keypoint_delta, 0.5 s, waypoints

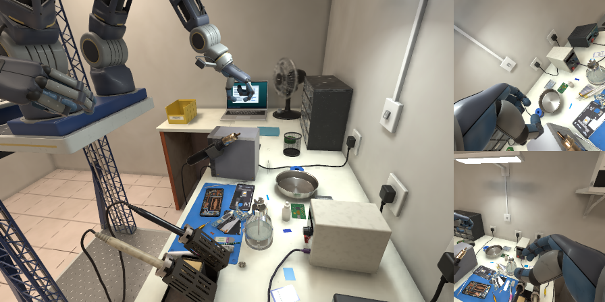R -230 72 325, 27 69 67, 95 -9 -29, 24, tips 13 21 105, 20 58 105, 5 58 105, -9 34 55. L 32 177 695, -1 100 -3, -96 0 29, 11, tips 14 -23 91, 14 -56 91, 6 -37 62, -9 -34 55. Camera 516, -3 45 89, 100 6 0

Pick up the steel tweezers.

R500500500504500499496500502t500500500i500500500m500500500r500500500 L608562689491489436493489443t500501499i500500500m500500500r500500500
